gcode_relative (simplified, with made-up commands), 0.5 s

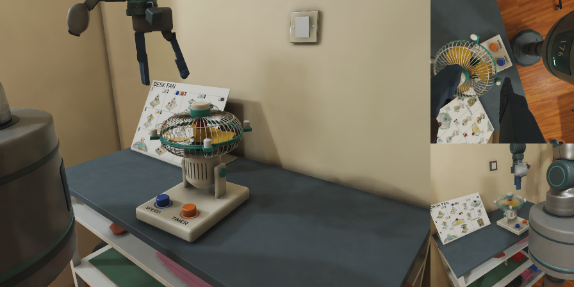R 387 20 359, -1 0 -100, -91 41 1, 70. Base. Camera 72 -680 464, 54 78 -33, 81 -58 -4

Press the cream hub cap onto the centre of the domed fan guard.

M2
